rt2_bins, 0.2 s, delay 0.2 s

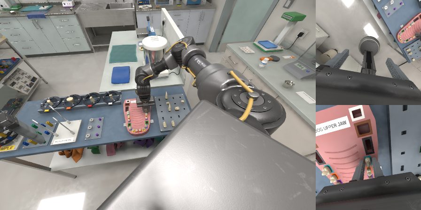R 492 -353 46, 0 0 -100, -62 -79 0, 24. L 370 112 463, 0 0 -100, 0 -100 0, 110. Base. Head -47 52. Camera 102 -55 718, 43 -45 -78, -73 -69 0

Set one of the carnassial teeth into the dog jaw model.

0 128 128 142 128 128 128 200 128 128 128 128 128 128 0 128 128 128 128 128
